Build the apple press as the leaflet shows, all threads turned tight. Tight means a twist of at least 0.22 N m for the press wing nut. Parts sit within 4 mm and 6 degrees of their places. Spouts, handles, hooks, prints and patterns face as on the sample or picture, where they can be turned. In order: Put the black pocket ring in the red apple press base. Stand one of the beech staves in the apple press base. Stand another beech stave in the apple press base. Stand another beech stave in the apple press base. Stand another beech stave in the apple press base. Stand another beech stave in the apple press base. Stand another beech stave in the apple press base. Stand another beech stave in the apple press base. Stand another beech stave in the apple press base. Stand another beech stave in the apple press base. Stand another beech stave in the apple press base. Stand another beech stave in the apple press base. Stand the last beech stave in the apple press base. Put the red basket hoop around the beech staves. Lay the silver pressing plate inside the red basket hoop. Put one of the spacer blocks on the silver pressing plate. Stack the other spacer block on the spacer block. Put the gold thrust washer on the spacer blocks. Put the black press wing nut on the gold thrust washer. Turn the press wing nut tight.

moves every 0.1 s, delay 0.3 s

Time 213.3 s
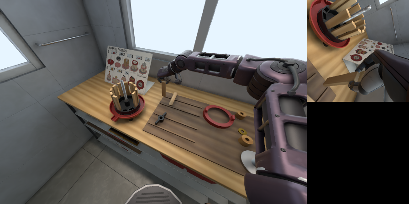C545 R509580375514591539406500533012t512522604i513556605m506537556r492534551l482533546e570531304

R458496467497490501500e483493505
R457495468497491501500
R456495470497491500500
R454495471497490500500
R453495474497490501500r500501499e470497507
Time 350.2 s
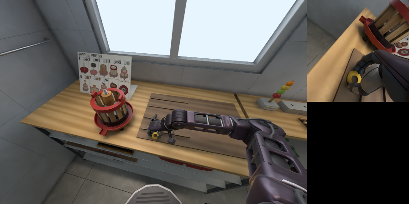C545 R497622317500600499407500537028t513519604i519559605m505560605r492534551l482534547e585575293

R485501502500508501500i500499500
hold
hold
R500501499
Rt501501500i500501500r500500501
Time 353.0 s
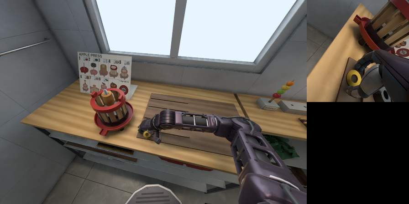C545 R487623319500600500409500542043t512511604i519567605m505567605r492534555l482533550e575579298

hold
Rt500505500i500495500m500495500
hold
Rt500505500
Rt500502500i501500500m500500501
Rt500503500i500499500m501500500r500500499l500500499
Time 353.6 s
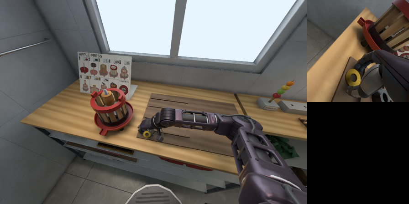C545 R488623319501600500407501536042t512512604i519566605m505567605r492534555l482533550e575578299

Rm500499500r500500498l501501498
Rt501503500i500498500
Rt501503500r500500498l500501498
Ri500497500m500498500
Rt500504500
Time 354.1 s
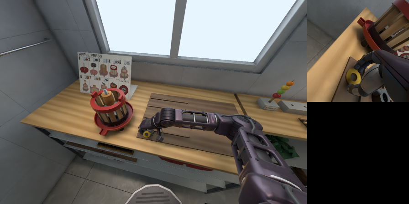C545 R488623319501600500407501536035t512516604i520564605m506564605r492534554l482533549e575578299

Rr499500499
hold
R496500499
R492500499
R489500498
R489501498
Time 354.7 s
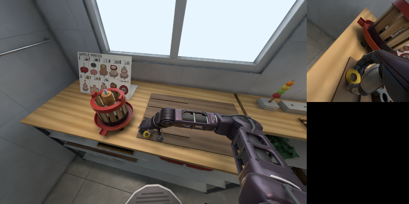C545 R488623319501600500407501536034t513516605i520563605m505563605r491534552l482534547e575578299

R490501498
R490501498
R489501498
R489501498
R490501498
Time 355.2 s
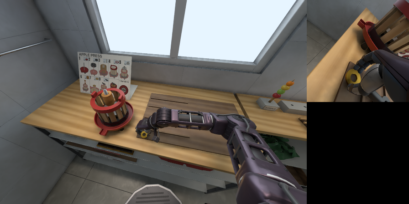C545 R483622319501600500407501536033t512517605i520562605m505562605r491534552l482534547e571579301

R490501498e493499504
hold
hold
hold
R497501499t502504499
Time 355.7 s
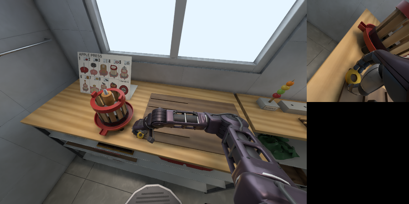C545 R479623318501600500407501536033t512517605i520562605m505562605r491534552l482534547e567580302

R495501499
R494501499
R495501499t500504500i500498500m500498500
hold
R498501499
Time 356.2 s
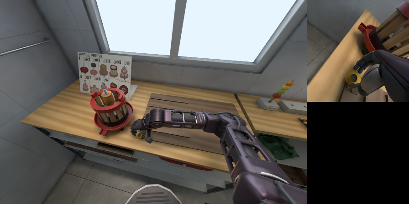C545 R477622318501600500407501536032t513518604i520561605m505562605r491534552l482534547e565579303

Rm500498499
hold
R499501499t500503500
R499500500m500499500r500500501
Rl501499501
Rt501502499
hold
R499500500
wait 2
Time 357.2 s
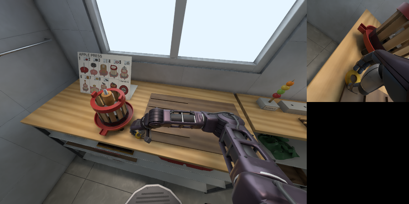C545 R476622318501600500407501536029t512519605i520560605m505560605r491534553l482533548e564579304

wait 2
Rt500499500i500501500m500501500r500500501
Rt500496500i500504500m500504500l500500501
Rt500492500i500508500m500508500r500500502
Rt500491500i500508500m500508500l500500502
Rt500492500
Rt500496500r500500501
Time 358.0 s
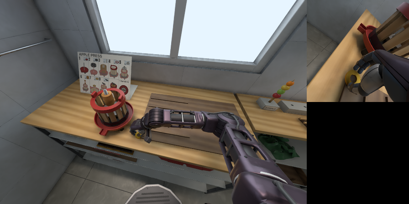C545 R476622318501600500407501536032t513518604i520562605m505562605r491534554l482533549e565579303

hold
hold
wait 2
R499501498500507500500
R500502498500513500500
R500501498500517501500
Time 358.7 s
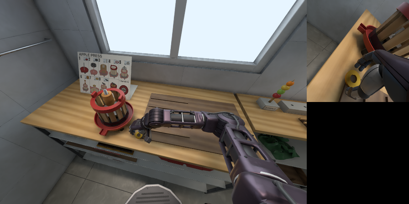C545 R476622318501600500407501536047t513509604i520569605m505569605r491534556l482533550e565579303

R500500499500517501500
R499501499500517500500
R500501500500517499500e494503501
R500500499500517500500e494495505
R499500499501515500500e494493506
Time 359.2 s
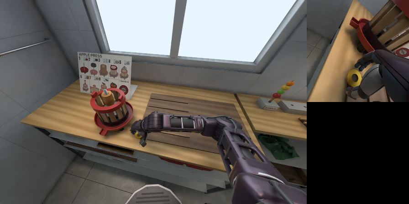C545 R477623317500600500418500557047t513509604i520569605m505569605r491534556l482533550e564583302

R499500499501510500500
hold
hold
hold
R499501501e499495503
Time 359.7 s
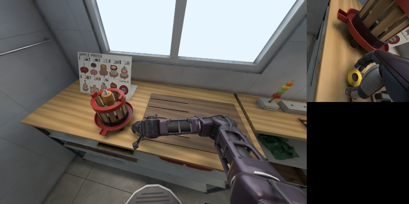C545 R477623317500600500434500575047t513509604i520569605m505569605r491534556l482533550e561583303

R498501502499501499500e498494504
Re498495503
hold
hold
hold
Rt500506500i500495500m500495500
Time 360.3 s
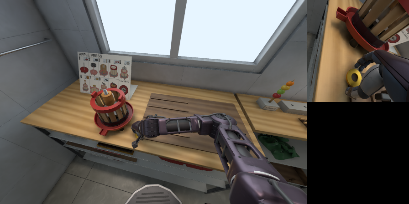C545 R477623318500600499434501575047t513509604i520569605m505569605r491534556l482533550e560581304

hold
Ri500495500m500495500
Rt500504500i500496500m500496500
Ri500499500m500499500r500500499l500500499
Rt500504500i500499500m500499500r500500498l500500498
Rt500505500i500499500m500498500
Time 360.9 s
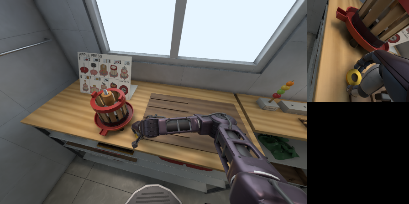C545 R477623318500600499434501575038t513514604i520564605m505565605r491534556l482533550e560581304

Ri500498500r500500497l501500498
Rm500496500l501501498
Ri499497500m500496499
Rr500501499
Rm500497499r500501499l500500499
R499500498e500497502
R498500497e499495503
Re499496502
hold
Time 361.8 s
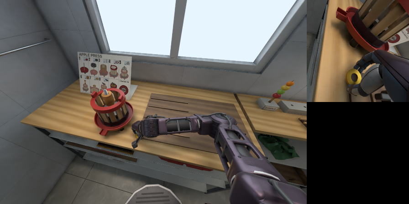C545 R477623318500600499434501575036t513515605i520562606m505563605r492534552l482534547e560581304

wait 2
Rt500502500i500499500m500499500
Rt500499500i500499500m500499500
Rt500498500i500502500m500502500
Rt500496500i500505500m500504500
Rm500505500
Ri500504500m500503500
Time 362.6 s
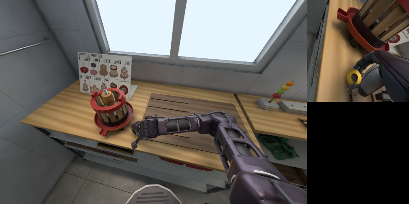C545 R476623317500600499434501575037t512514605i520562606m505564606r492535551l482534546e560580305

Rt500499500r500500502l500500501
Rl500499502
Rr500500503
Rl501499502
Rr500500502
Rl500500501
Rl500500501
Rr500499501
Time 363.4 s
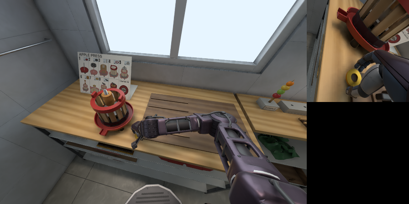C545 R476624317500600499434501575045t512510605i520568606m505568606r492534554l482532549e560580305

R499501499501498500500
R499502499501496501500
hold
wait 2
Rt500505500i500495500m500495500
hold
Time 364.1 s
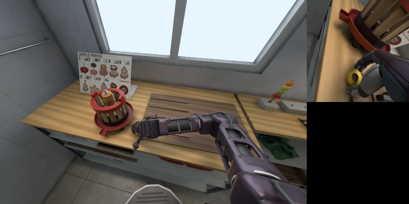C545 R476624317499600500432499573045t512510605i520568606m505568606r492533556l482532550e561580305

Ri500495500m500495500
Rt500504500i500494500m500494500
Rt501500500i500494500m500499500
Ri500496500
Rt501506499i500498499m500497499r500500499
Rt501512498i500497499m500495498r500500498l500501498
Rt500508499i500498499m500497499r500500497l501500498
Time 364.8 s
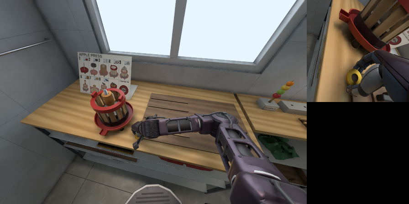C545 R476624317499600500432499573037t512513605i520561606m505563606r492533556l482532550e561580305

Rt500508499i499496499m500496499
Ri499495499r500500498l501500498
Rr500500498
Rr500500498l500500498
R500499500t500508499r500500498l500500498
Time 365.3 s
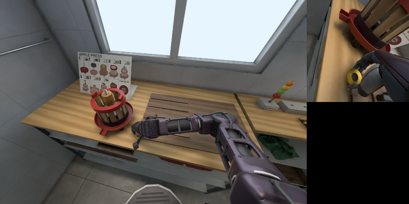C545 R476624317500600500432500573035t512515604i520561605m505562605r492533553l483532548e561580305

R500496500r500500498e500493503
R499492499t501509499r500500498e500489505
R499490499r500501498l500501499e499486506
R499491499m500496499e499487505
R499495499i499495499m500495499l500501499
Rr500501499l500501499
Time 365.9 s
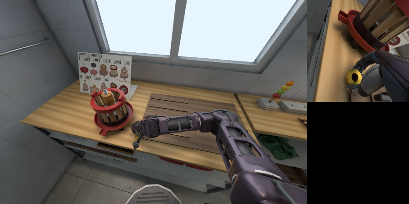C545 R476622317499600500432500573035t512515604i520561605m505562605r492533550l482533545e561578306

R499499500t501510499i499494499
Rl500501499
hold
Rt501511498r499501499
R499497499
R498483501500499499500e498480507
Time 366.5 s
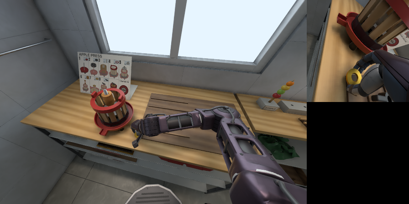C545 R476620317499600500432500573034t513515605i520561605m505562605r492535548l482535543e560574307

R496468502t500511498e495457513
R494457503500499500500e496447513
R494454503499499500500e494449508
R495453504
R495453504500499499500
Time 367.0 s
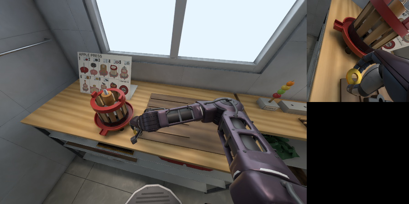C545 R476612318500600500431500572034t512515605i520561605m505562605r491536547l482535543e560566309

R495453504500498499500e496459499
R494452504e496451496
R493452505e495454494
R490454506499499500500e492463494
R483460512
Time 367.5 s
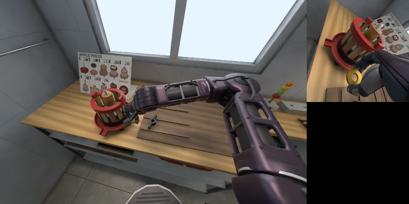C545 R473588321501600500429501571034t512515604i520561605m505562605r491536547l482535543e558544312

R475466519500498500500
R468478524
R464487527500499499500
R462493528500499499500
R463496528
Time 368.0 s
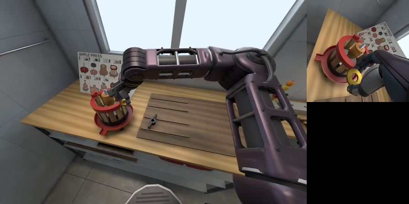C545 R465567327501600499428502569034t512515604i520561605m505562605r491536547l482535543e551527310

R464497527501499500500
R465498525
R469502521
R475505517t502510498
R486504510
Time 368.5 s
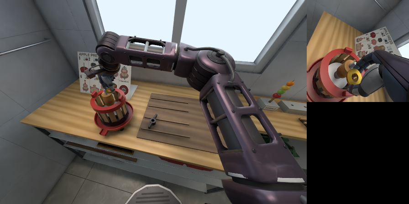C545 R447564341502600498427503568034t512515604i520561605m505562605r491536547l482535543e531528311

R495502504
hold
hold
hold
R500501498
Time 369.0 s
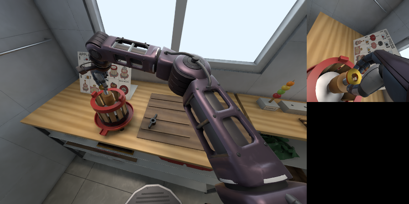C545 R439565347502600499427503568034t513515604i520561605m505562605r491536547l482535543e518531310

R500503498501499500500
R500504499
R499505499501500500500
R499505499e501500500
R499505498e501499500
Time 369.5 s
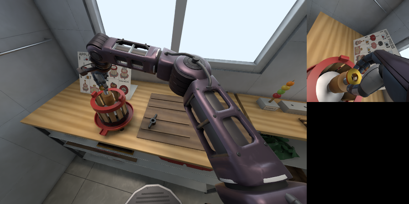C545 R439566347502600499426502567034t513515604i520561605m505562605r491536547l482535543e519531310

R500505499
R500505499
R500505499
R500505499
R500505499
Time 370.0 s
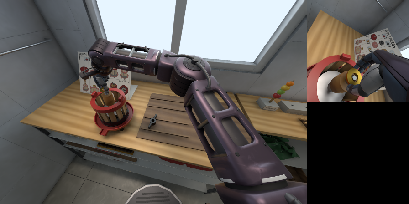C545 R439569347502600500426502568034t513515604i520561605m505562605r491536547l482535543e519532311

R499505498
R499506498
R499506499t500511499
R500504499
hold
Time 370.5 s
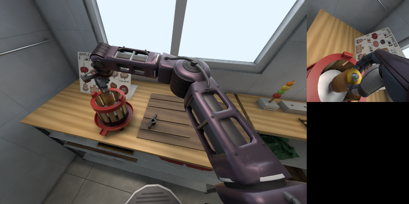C545 R439572347502600500426501568034t513515604i520561605m505562605r491536547l482535543e520533311

hold
hold
Rt500508499i500496499m500496499
Rt500503500i500499500m500499500
Rt500499500i500501500m500501500
Rt500497500i500503500m500503500
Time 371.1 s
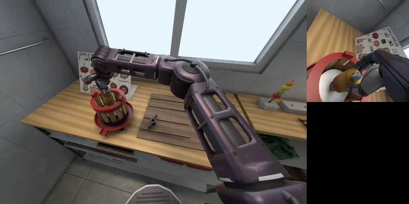C545 R439574347502600500426501568034t512515605i520561605m505562605r491536547l482535543e520534311

Rt500495500i500505500m500505500
Rt501493500i500509500m500510500r500500501l500499503
Rt501495500i500507500r500498505
Rt501498500m500504500r500500504l501498505
Rr500499503l500500503
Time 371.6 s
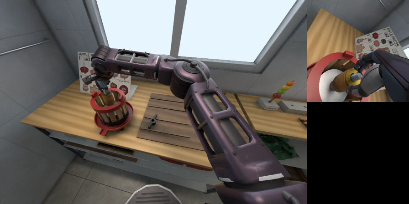C545 R439574347502600500426501568042t512511605i520565605m505565605r491536547l482535543e520534311

Rm500499500r500500502l500500502
Rl500500501
Rr500500502l500500501
R500499499
Rr500500502l501500501
R500498499
hold
Rr500500501l500500501
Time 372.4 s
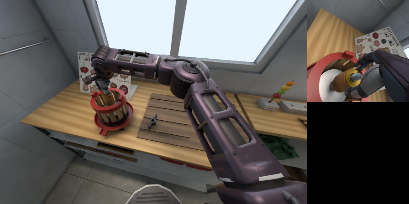C545 R439574347502600500426502568051t513508605i520571605m505571605r491534554l481534549e520534311

hold
Rl500499501
hold
R499494499
R499483499500500501500
R502476499
R508475499500499502500
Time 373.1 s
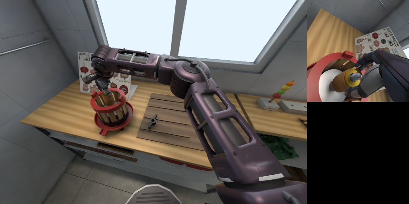C545 R439573347502600500426502568051t513508605i520571605m505571605r491534555l482533550e520534311

R520484500500498501500
R536498502500496501500e540499505
R548512502500494500500
R553519502500494500500
R550523499500494500500
